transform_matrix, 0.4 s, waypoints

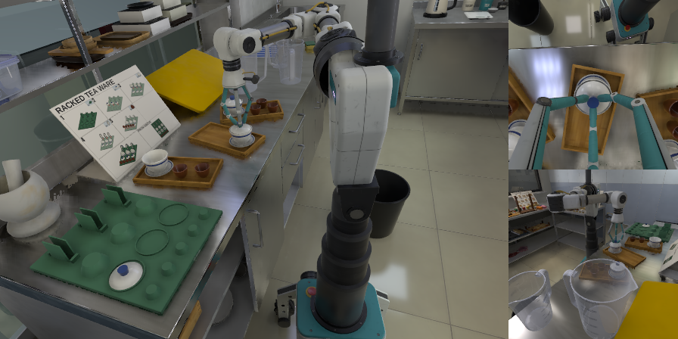R 353 -394 941, -1 1 -100, 72 69 0, 18, tips 0 -16 198, 13 8 199, -13 7 198. Base. Camera 147 618 1475, 13 -80 -59, -99 -10 -9
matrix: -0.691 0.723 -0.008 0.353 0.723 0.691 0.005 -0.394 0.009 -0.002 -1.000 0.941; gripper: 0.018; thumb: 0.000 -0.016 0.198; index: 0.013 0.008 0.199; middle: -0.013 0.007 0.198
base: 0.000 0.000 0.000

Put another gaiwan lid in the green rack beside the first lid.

matrix: -0.691 0.723 -0.008 0.353 0.723 0.691 0.005 -0.393 0.009 -0.002 -1.000 0.953; gripper: 0.003; thumb: 0.000 -0.007 0.195; index: 0.000 0.000 0.194; middle: 0.000 0.000 0.194
